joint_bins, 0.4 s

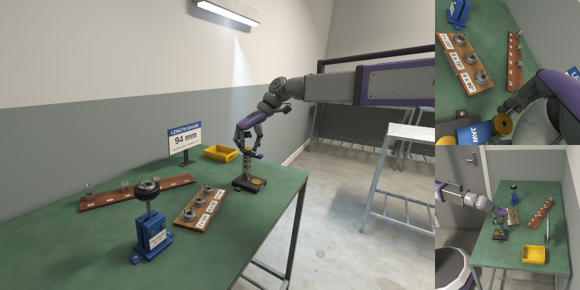R joints 36 84 115 34 -67 -69, 627 -286 143, 0 0 -100, 91 40 0, 29, tips 15 20 122, 24 64 123, 6 65 123, -9 31 78, -18 32 70. Torso joints 709. Base. Camera 553 424 400, 23 -91 -33, -97 -25 1

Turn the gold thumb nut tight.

124 127 112 115 152 170 22 129 144 124 127 122 127 128 122 125 128 127 126 128 128 126 128 128 128 128
